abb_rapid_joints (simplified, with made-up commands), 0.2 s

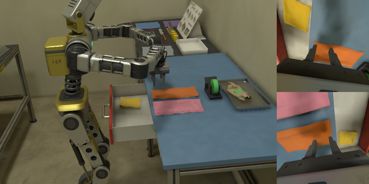R joints 82 21 -88 89 85 -83 -21, 457 -28 960, -1 12 -99, -100 2 1, 40. L joints 81 28 -87 93 85 -83 -27, 460 71 960, 0 -11 -99, 100 -2 0, 41. Torso joints 462. Base. Camera 239 -1640 1713, 6 90 -44, 99 -9 -6
T_ROB_R: MoveAbsJ [81.7,21.4,-87.8,89.2,85.4,-82.7,-21.2], v10, fine, tool0;
T_ROB_R: g_MoveTo 39.8;
T_ROB_L: MoveAbsJ [81.4,28.3,-87.5,92.8,85.4,-83.1,-27.0], v10, fine, tool0;
T_ROB_L: g_MoveTo 40.5;
Set_torso [461.5];
Set_base [0.0,0.0,0.0];

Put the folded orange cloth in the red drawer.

T_ROB_R: MoveAbsJ [81.2,20.7,-87.3,81.6,85.5,-82.3,-28.3], v200, fine, tool0;
T_ROB_L: MoveAbsJ [81.2,22.3,-87.4,82.1,85.1,-83.0,-31.8], v300, fine, tool0;
